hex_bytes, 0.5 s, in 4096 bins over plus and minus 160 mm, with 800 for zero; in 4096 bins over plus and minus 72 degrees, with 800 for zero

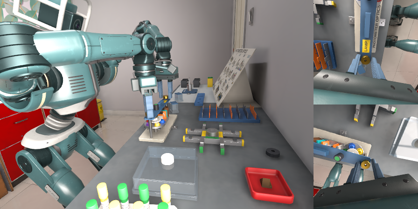R -41 188 546, 0 100 0, 21 0 -98, 33. L 23 188 752, -1 100 0, -89 -1 46, 33. Base. Camera 290, -2 29 96, 100 8 0

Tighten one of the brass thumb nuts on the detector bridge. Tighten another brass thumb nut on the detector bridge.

8008008008018007FBFFF800800800800800809FFF800800800
